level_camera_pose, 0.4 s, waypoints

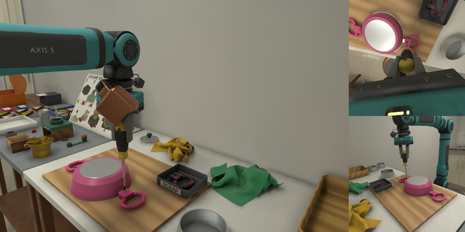R -135 237 591, 0 100 1, 97 0 -22, 31. Camera 440, 1 29 96, 100 -2 0
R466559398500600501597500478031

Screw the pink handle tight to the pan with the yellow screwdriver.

R466558398499600500584500555022
